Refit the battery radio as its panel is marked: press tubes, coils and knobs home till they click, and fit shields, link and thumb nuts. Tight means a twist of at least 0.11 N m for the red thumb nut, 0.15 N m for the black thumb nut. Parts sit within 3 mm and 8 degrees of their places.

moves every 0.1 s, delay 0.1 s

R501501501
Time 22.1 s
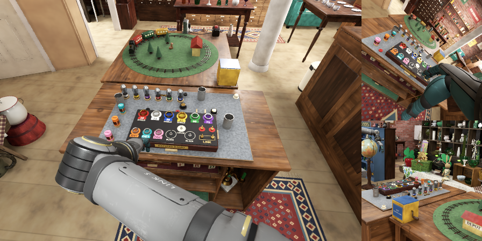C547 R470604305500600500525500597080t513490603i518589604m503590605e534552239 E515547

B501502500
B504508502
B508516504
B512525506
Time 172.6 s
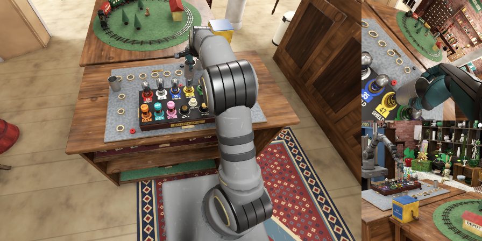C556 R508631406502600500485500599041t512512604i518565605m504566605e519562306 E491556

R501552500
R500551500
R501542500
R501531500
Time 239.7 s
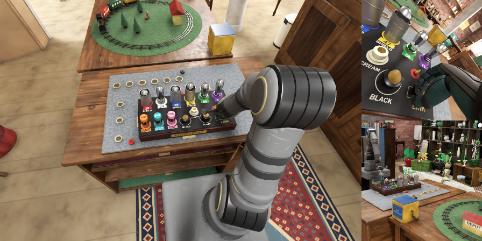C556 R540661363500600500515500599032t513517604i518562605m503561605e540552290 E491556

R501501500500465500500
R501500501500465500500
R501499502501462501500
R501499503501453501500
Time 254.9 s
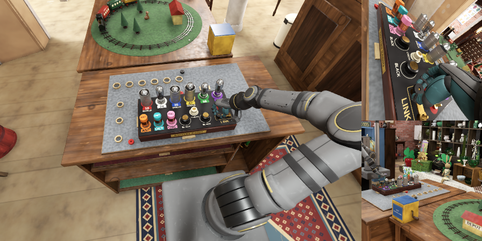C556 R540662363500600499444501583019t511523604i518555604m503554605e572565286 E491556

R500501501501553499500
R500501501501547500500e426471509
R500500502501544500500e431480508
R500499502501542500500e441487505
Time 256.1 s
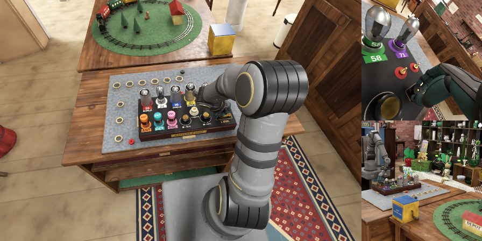C556 R542661363500600501595499530019t511521604i518553605m503552605e533558302 E491556

R498502502500556501500
R499502502500542501500t506514497
R499502501500524500500i500497499
R499502501499511500500i500496499
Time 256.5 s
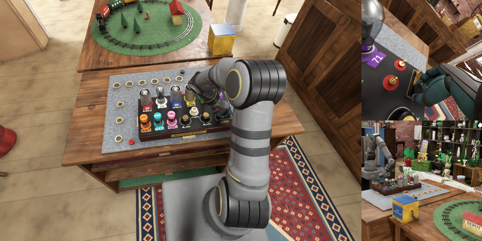C556 R541661362500600500597500477019t511522604i518555605m503553605e532564309 E491556

Rt506512497
R500502503
hold
Rt505510498
Rt502504499i500498500m500499500
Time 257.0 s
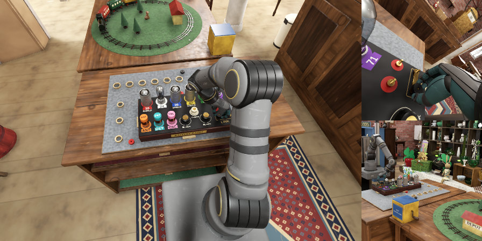C556 R541661362501600499597499474019t511522604i518555605m503553605e532565310 E491556

Rt500499500i500501500m500501500
R501502503501498500500t500499500
R500502502501497500500t501499500i500502500m500502500
R500501502501490500500t501498500i500503500m500503500
R500501501500480501500t501496500i500505500m500505500
R500501501500465501500t501496500m500506500
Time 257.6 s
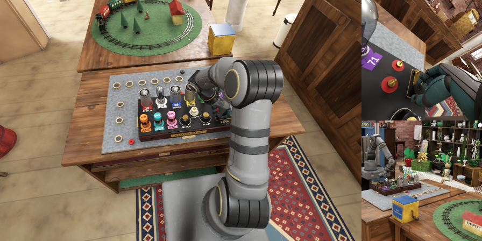C556 R541661363501600500598499480025t511519604i518558605m503556605e532563309 E491556

R500501501500452500500t501498500
R499501500500443500500
R499501500500439500500t501500500
R499501500500437500500
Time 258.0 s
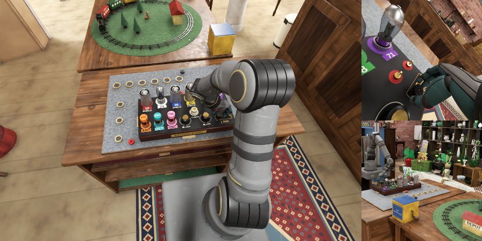C556 R541661363500600500595500532031t512517604i518561605m503561605e533557300 E491556

R499501500500437500500t501503500i499499500m500499500
R499501499500441500500t500506500i499496500m500496500
R499502499500446500500e514492480
R499503498499451500500t500499500i500496500m500496500e524496486
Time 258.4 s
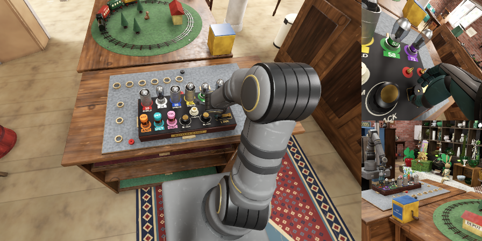C556 R541661363500600501552499585027t513519605i517559605m503559605e536553292 E491556

R500503498499458500500t500498500i500496500m500496500
R501502498499466500500i500496500m500496500
R501502499500479501500i500496500m500496500
R501502500500494501500t500502500i500499500m501500500
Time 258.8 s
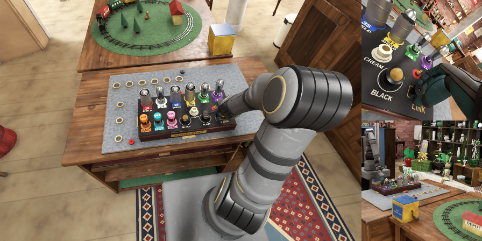C556 R540661363501600500508500600024t513518605i517556605m503555605e545553290 E491556

R500502501500511501500t500511498i500494498m500498499
R500501502500524500500t501521494i500487495m500494497
R500501502501532500500t503528489i499481493m500491496
R502500501501536500500m500491496
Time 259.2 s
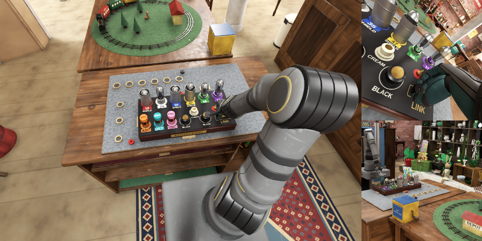C556 R540662363500600499519501598018t511523604i518554605m503554605e539552291 E491556

R503500501501537500500t506527489i499482493m501490496
R503501500500538499500
R503501499500538499500t508527489i498483494
R502501499499538499500
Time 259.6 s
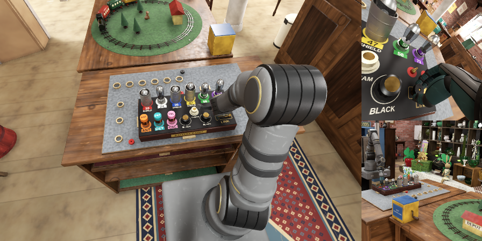C556 R541661363499600501556500583017t508523604i520552605m504554605e534553293 E491556

R502501499499537500500
R501501499499534500500t511527489i498482493m500491497e500507513
R501501499500523500500
hold
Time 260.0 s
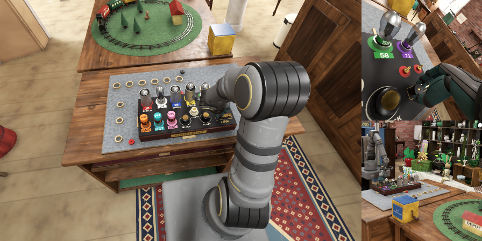C556 R541661363500600500584500554017t507524604i518553605m504553605e533556298 E491556

hold
Rt511528488
hold
Rt510525490i499484493m500491496
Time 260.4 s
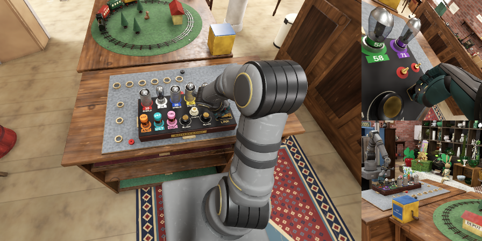C556 R541661363500600501587500549017t510524604i517553605m504554605e533556298 E491556

Rt504512497i500493498m500496499
Rt499500500i501500500m500501500
R501501499500500500500t499499500i500501500
R500502500500498500500t499499500i499502500m500502500
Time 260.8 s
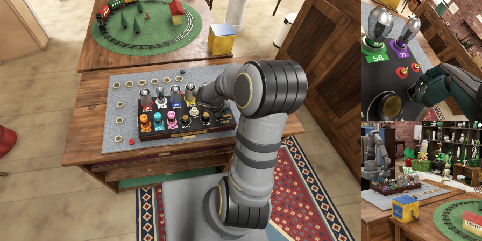C556 R541661363500600500587500549020t510522604i518554606m504555605e533556298 E491556

R500502501500483500500t500498500i499502500m500502500
R500501502500462500500t500497500i499503500m500504500
R500501501500448500500t501494500i500506500m500505500
R500501500500444500500t502495500i500505500
